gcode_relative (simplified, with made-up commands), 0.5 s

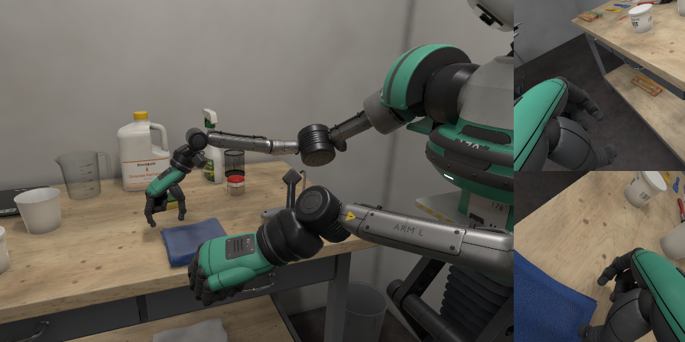R 599 -406 61, -5 0 -100, 100 8 -5, 36, tips 15 12 124, 15 82 125, 6 44 74, -10 40 66, -22 39 59. L 551 -15 126, 14 -35 -92, -96 17 -21, 20, tips 15 -22 124, 15 -71 126, 6 -44 74, -10 -40 66, -22 -39 60. Camera 624 416 469, -30 -90 -33, -95 31 -1

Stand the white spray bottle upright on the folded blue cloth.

T1 G91 G1 X-42.9 Y-68.2 Z80.0 A-8.3 B-1.2 C1.6 S36.0
